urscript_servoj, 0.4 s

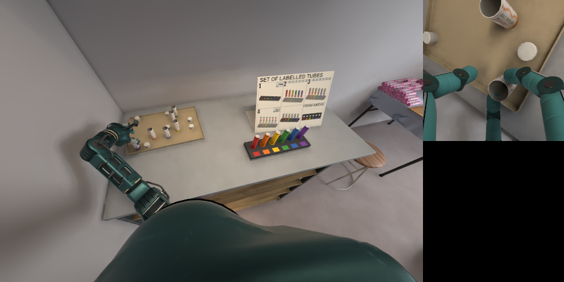R joints -35 36 86 -49 -71 -137, 636 219 79, 48 -13 -87, -84 22 -50, 35, tips 0 -31 153, 20 12 153, -20 11 153. Torso joints 605. Base. Head -18 53. Camera 100 -23 641, 56 -19 -80, -32 -95 0
servoj([-0.6033, 0.6243, 1.5095, -0.8624, -1.2308, -2.3927])
rq_move(194)
set_thumb([0.000, -0.031, 0.153])
set_index([0.020, 0.012, 0.153])
set_middle([-0.020, 0.011, 0.153])
set_torso([0.605])
set_base([0.000, 0.000, 0.0000])
set_head([-0.3206, 0.9337])

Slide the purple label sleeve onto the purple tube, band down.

servoj([-0.5957, 0.6501, 1.5730, -0.8516, -1.2979, -2.4558])
rq_move(219)
set_thumb([0.000, -0.032, 0.153])
set_index([0.014, 0.008, 0.151])
set_middle([-0.014, 0.008, 0.151])
